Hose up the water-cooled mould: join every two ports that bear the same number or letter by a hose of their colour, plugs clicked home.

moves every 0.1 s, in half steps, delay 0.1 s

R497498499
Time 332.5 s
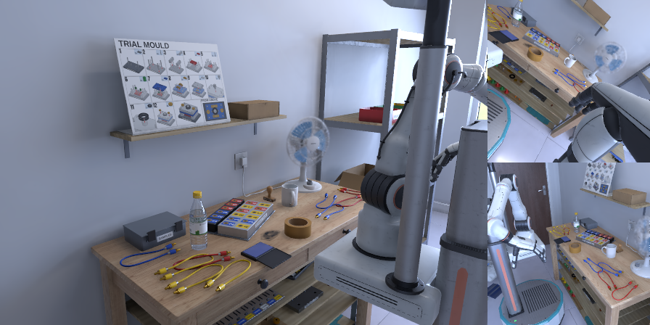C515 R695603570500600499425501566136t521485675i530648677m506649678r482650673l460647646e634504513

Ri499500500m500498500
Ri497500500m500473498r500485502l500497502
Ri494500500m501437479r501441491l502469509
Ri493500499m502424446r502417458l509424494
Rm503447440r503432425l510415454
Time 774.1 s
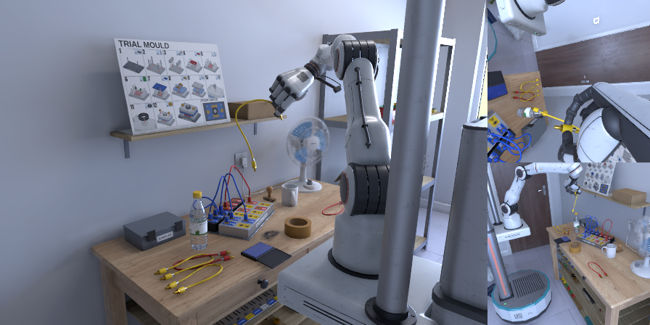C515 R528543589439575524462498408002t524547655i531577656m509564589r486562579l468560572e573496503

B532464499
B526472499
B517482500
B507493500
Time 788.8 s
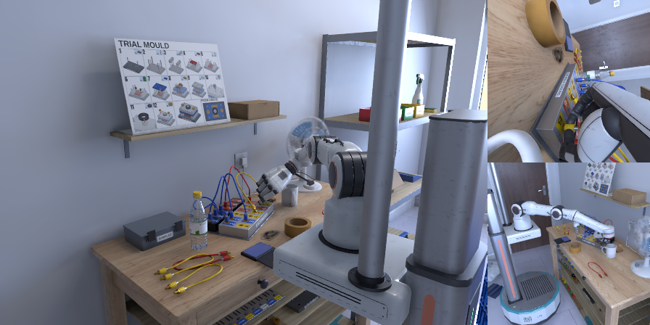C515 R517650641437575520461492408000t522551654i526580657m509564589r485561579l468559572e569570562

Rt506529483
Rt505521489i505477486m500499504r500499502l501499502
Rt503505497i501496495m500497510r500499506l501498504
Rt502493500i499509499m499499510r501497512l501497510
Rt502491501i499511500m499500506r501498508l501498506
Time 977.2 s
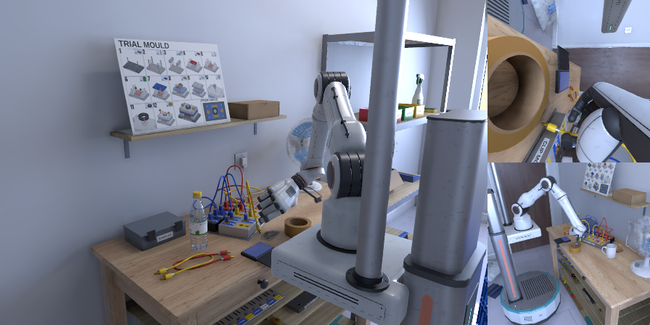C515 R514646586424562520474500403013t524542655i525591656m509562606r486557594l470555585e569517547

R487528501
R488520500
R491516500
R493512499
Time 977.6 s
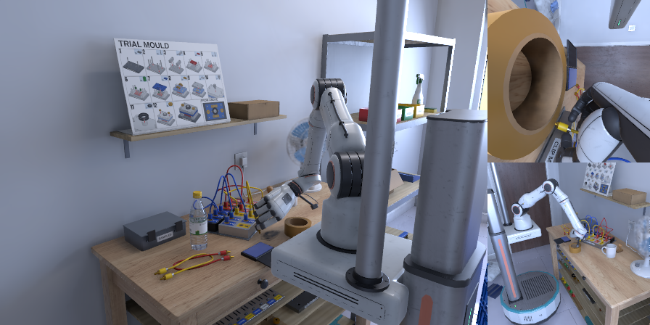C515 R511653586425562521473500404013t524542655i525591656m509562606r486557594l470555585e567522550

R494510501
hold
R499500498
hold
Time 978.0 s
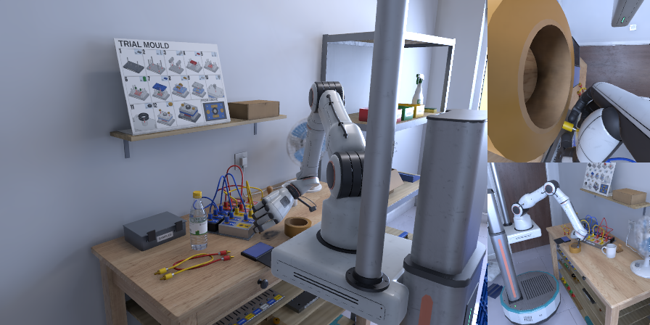C515 R510655587425562521473500404013t524542655i525591656m509562606r486557594l470555585e566524551

hold
R504498498t500503500i500497500
R504496500t500505500i500495500
R504496500t500505500
Ri501495500
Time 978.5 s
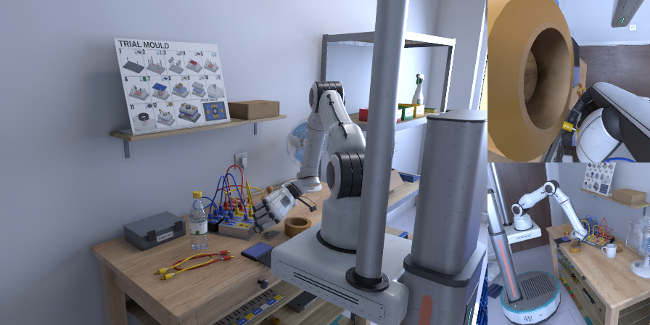C515 R510655587425562521473500404008t525546655i525588657m509561606r486557594l470555585e566523551

Rt500502500i501495500
Rt500502500i501495500
Rt500503500i500495500
Rt500499500i500499500
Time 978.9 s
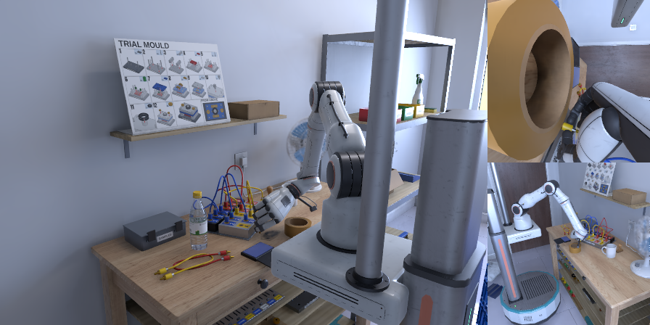C515 R510655587425562521473500404002t525548655i526583657m509561606r486557594l470555585e567523551

Rt500503498i500496497m500500498r500500498l500500498
Rt501508496i502492495m500499495r500500496l500500496
Rt501511495i502490494r500500496l501500496
Rm500500495r500500496l501501496
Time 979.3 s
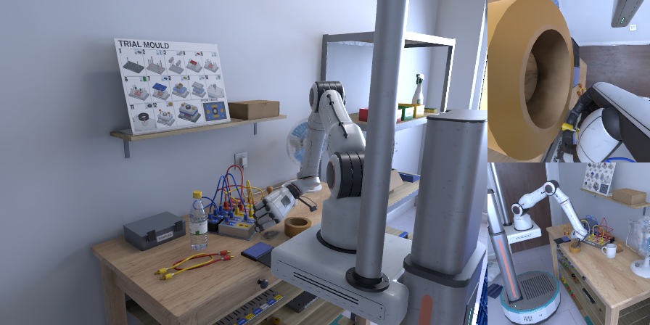C515 R510655587425562521473500404000t524549654i526581656m509561602r486557591l470555582e567523551

Rt501511496i501490496m500500495r500500496l501501496
Rm500500495r499500496
R501492497t503519491i504482490m500500496r499501496l500501497
R501478497t504529484i506473483m500500496r500501496l500501497
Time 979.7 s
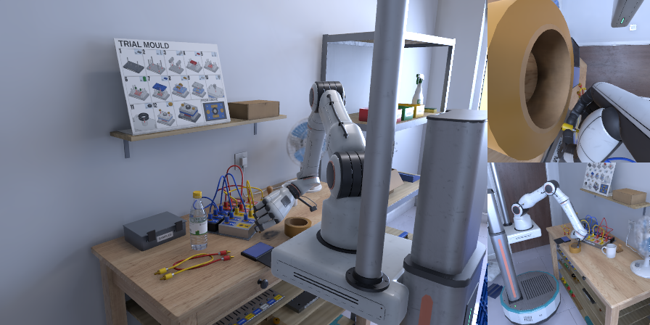C515 R510655587425562521473500404000t524550654i526580656m509561596r486557586l470557577e567523551

R499464498t505531482i507472481m500501496r500501496l500501497
R497450499500502500500r500501497l500501497
R492440498497510499500m500502498r499501497
R485432497496522497500t505530483m500502498r499502498l500501499
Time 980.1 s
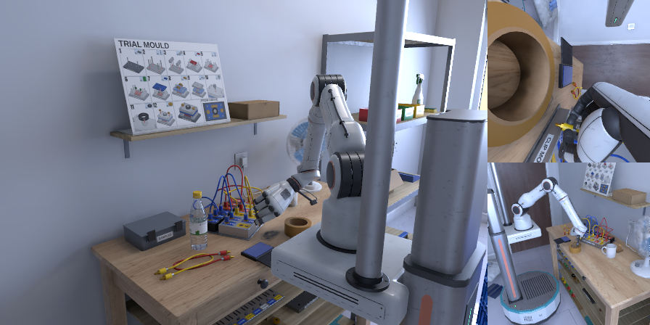C515 R510646587425563522471500404000t524551654i526579656m509562591r486558581l469558573e567518548

R479440495495528498500
R476460497494532497500
R474482498494536497500i506472482m500500499r500502499
R474492498494536497500
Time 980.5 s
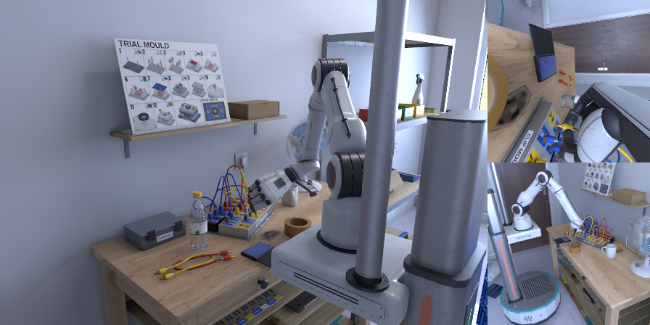C515 R505636588436567538447497415000t523551654i526579656m509564590r486560580l469559573e565504536

R476496497494534497500
R474498498495534498500
R474498498495536498500
R475498496494536497500
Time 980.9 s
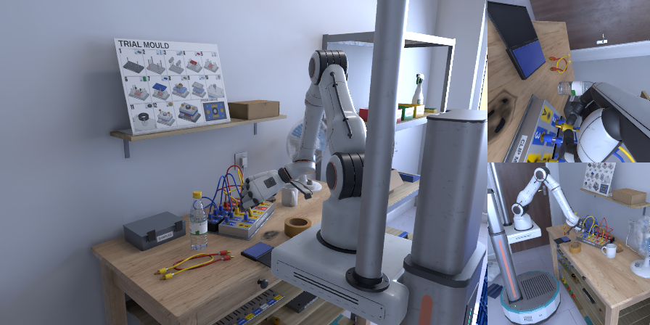C515 R500636589448570548429495430000t523550654i526579656m509564589r486561580l469559573e562500532

R475500496495536496500
R474502498495536496500
R474510498494534497500
R478520498495530498500
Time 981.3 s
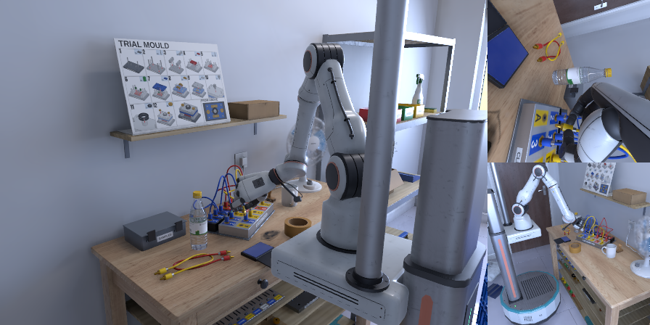C515 R495637589465575557412495453000t523550654i526579656m509564589r486561580l469559573e557496526

R485526497499522498500
R492526498499512498500
R499520498t507531482
Rt506529483i505474483l500501499
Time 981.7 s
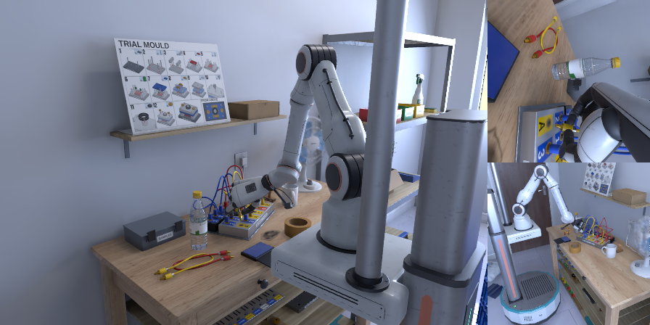C515 R493643589475577559406496466000t523550654i526579656m509564589r486561580l469559573e552497526

Rt506526486i505478487m500501498r500501498l500501498
R499498498t505522489i503481490m500501497r500501497l500501497
Rt505517491i503485492m500501497r499501497l500501498
Rt504515493i502487494m500501499r499501499
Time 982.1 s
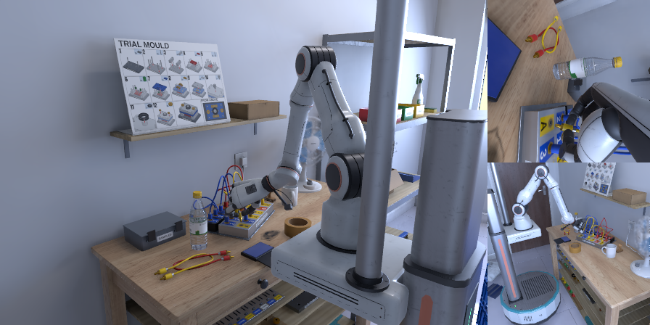C515 R493643589475577559406496465000t523550655i527579656m509565587r486562577l468560570e552498527

R501502497499502503500i501487493m500500501r500500501l501499501
R501508497498502505500
R501512497498502505500
R503510496m500499502r500500501l501500501
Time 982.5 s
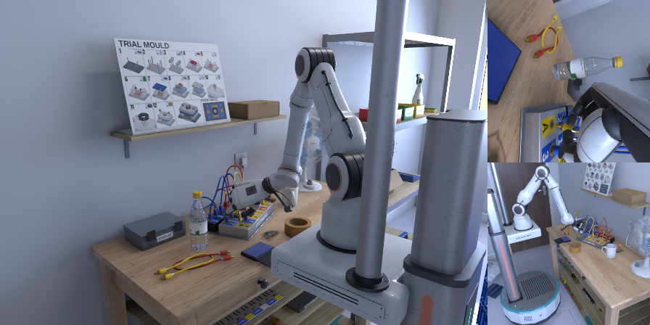C515 R492645589474576559406493467001t524550655i526579656m509565587r486562578l468560571e552499528

R503510494t503516492i503486492
R502510492
R504506491
R505504488t503519491i503483491
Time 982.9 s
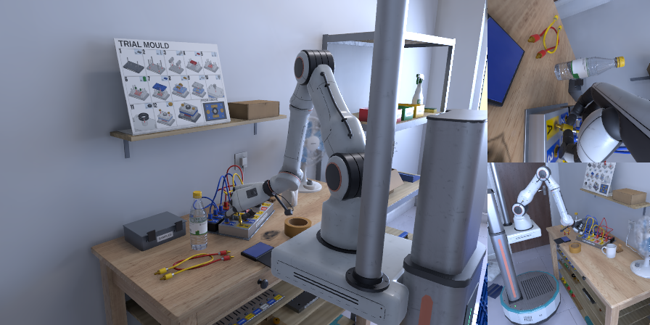C515 R493646588473576559406492467000t523550654i526579656m509564589r486562579l469560571e552500530

R507506484t504522490i503480489
R509506484t505525487i504477486
R510508481t506527485i504475484
R508508482t508530482i505471480
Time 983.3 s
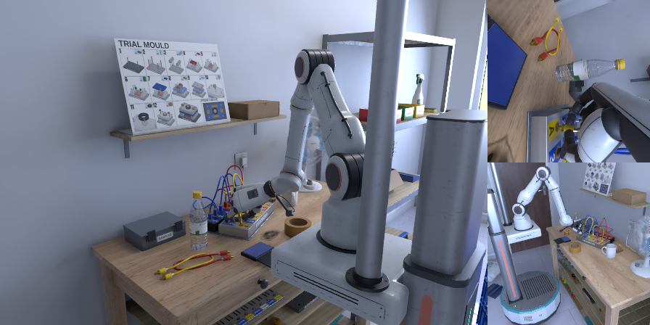C515 R494646586473576559406492467000t521551654i527579657m509564589r486562579l469560571e552500529

Rt509531481i506470479
R505506488
Rt509532481
hold
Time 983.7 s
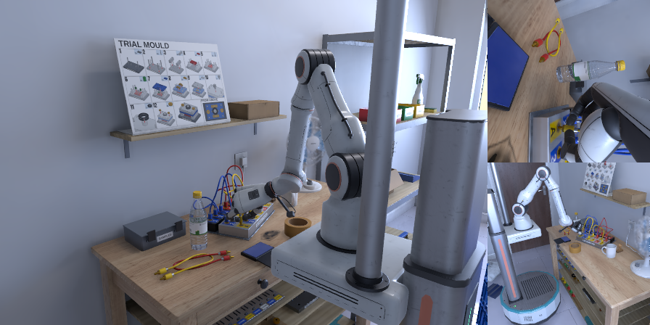C515 R494647585473576560406492467000t520552655i526580658m509564589r486562579l469560571e552500529

hold
R502506492
R501506493
R501508493
R501510493
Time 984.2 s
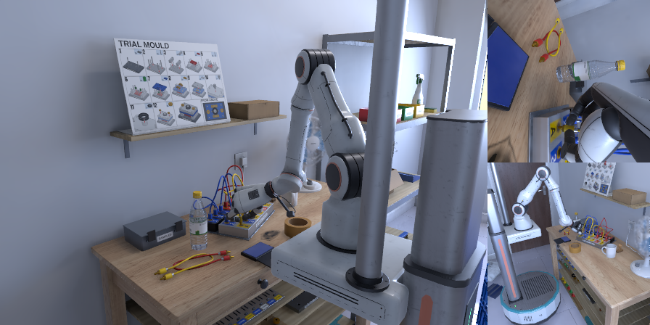C515 R494647585473576559406492467000t520552655i526580658m509564589r486562579l469560571e552500529

hold
R502510492
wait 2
R503508489
R502506487
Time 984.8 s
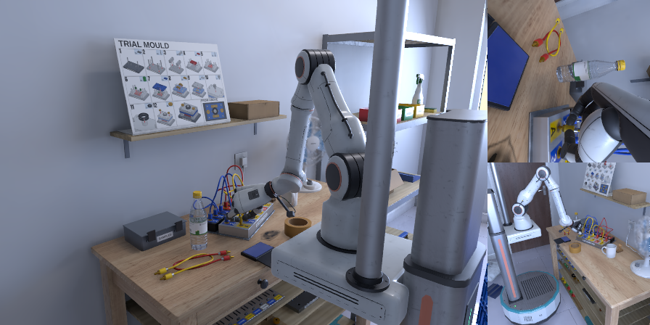C515 R494647586473576559406492467000t520552654i526580658m509564589r486562579l469560571e552500529

R504506486
R506508485
hold
R504510486
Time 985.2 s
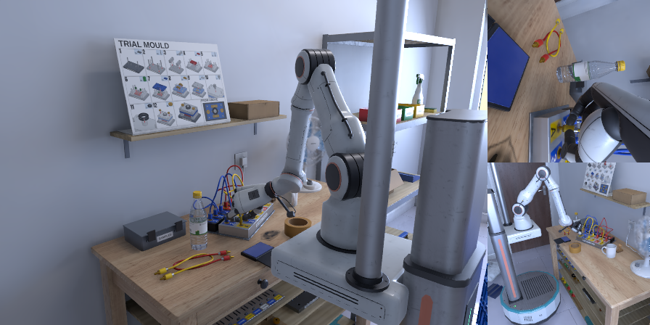C515 R494647585473576560406492467000t520552655i526580658m509564589r486562579l469560571e552500529

hold
hold
R504508486506500503500
R504508486513500507500
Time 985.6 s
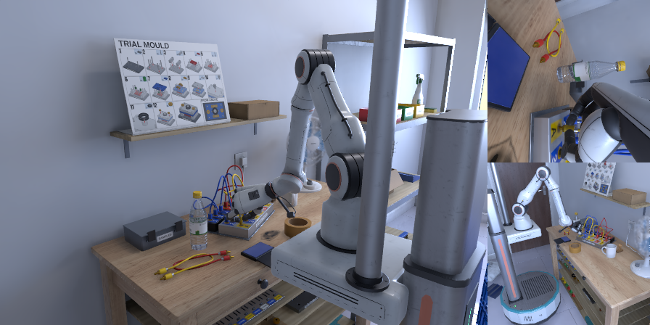C515 R494647585473575560406492467000t520552655i526580658m509564589r486562579l469560571e552500529

R504508486516500507500
R504508486516500507500
R503510489509500504500
R502510492503500501500
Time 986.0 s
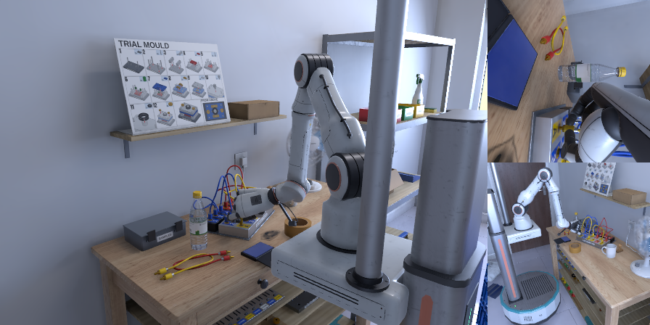C515 R495647584469565569406491466000t520552655i526580658m509564589r486562579l469560571e552503533

R501508493
hold
hold
R502502495t508528483i506472480m500500501r499499501l501499502
R500498496t506515492i503485490m500499507r500496504
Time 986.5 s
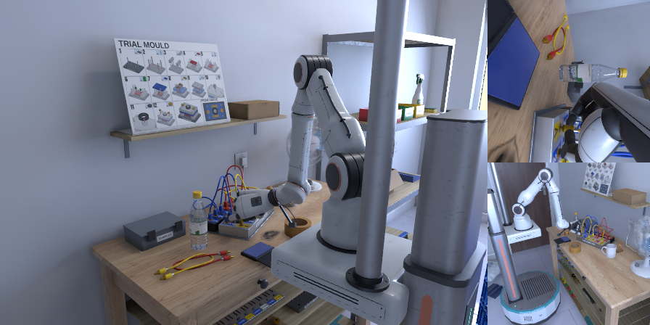C515 R495647584469565569406491466000t520552655i526580658m509564589r486562579l469560572e551504534

Rt505499498i500502497m500497511r500498508l502496507
R500498496t504493500i499509499m500499509r500498508l501497511
Rt504493500i499510499l501498510
R500496500t501494501i499507501m500500503r500500503l500500507
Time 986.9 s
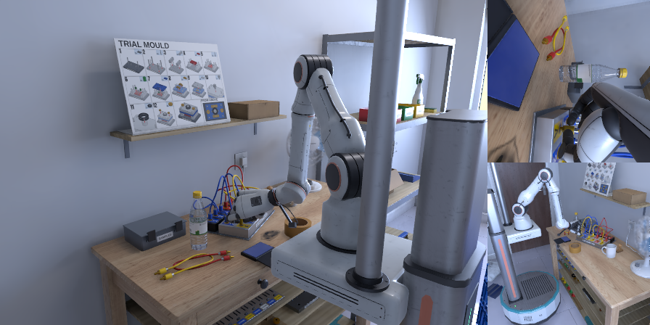C515 R494647584469565569406491466004t524548654i525586656m509562599r486558588l470556581e551503533

R499490503499500494500t500498500i500501500m500500503r500500503
R499482507498498488500m500500503r500500503l500500501
R497476506497498486500i500499500m500500503r500500503l500500499
R499478507498500488500m499500503r500499502
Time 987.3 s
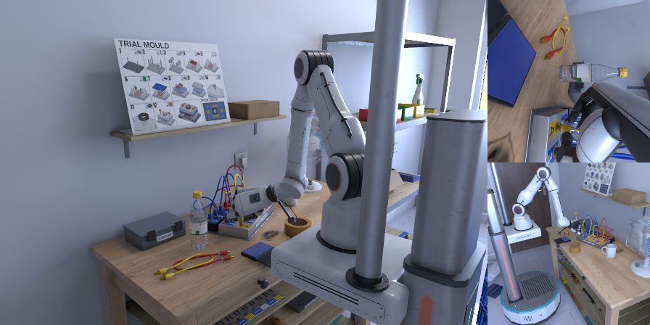C515 R494645585472568568406496465010t525544654i525589656m509562603r486558592l469556586e551500530

R500486504r500499502
Rl501500500
hold
Rr500500501
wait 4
R503500501
hold
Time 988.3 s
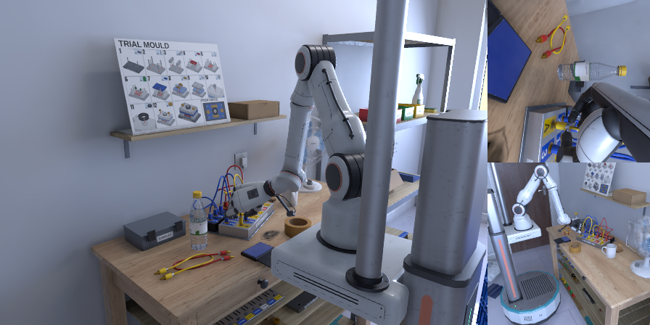C515 R494643586475569568406500465010t525544654i525589656m508561605r486557594l470556585e552497526

R500498500
hold
R498500501t500505500i501495500r500500499
R497500504
R497500504i500495500
